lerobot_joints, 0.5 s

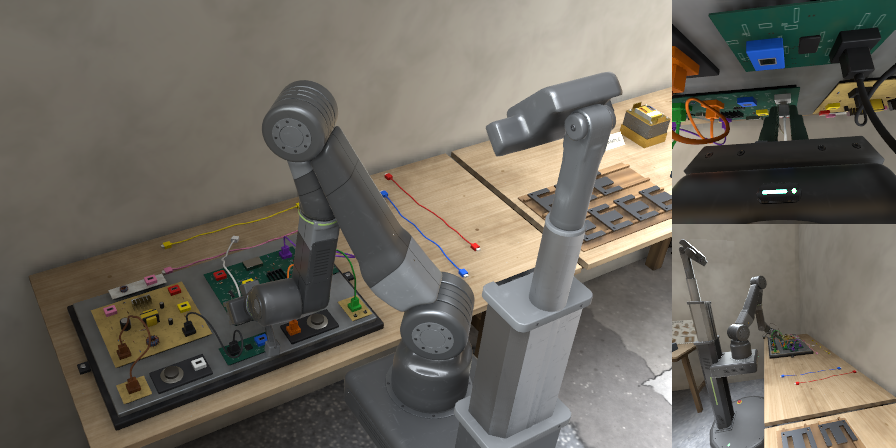R joints -46 42 132 -129 44 -6, 396 238 71, 75 0 -66, 0 100 0, 15. Torso joints 444. Base. Camera -741 671 1206, 69 -39 -61, -48 -88 2
{"j1.pos": -46.5, "j2.pos": 41.9, "j3.pos": 132.0, "j4.pos": -129.0, "j5.pos": 44.4, "j6.pos": -6.3, "grip.pos": 13, "t1.pos": 444.1, "forward.pos": 0.0, "left.pos": 0.0, "turn_left.pos": 0.0}

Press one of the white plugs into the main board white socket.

{"j1.pos": -45.8, "j2.pos": 44.7, "j3.pos": 131.6, "j4.pos": -131.6, "j5.pos": 45.9, "j6.pos": -3.6, "grip.pos": 0, "t1.pos": 443.8, "forward.pos": -0.1, "left.pos": 0.1, "turn_left.pos": 0.0}
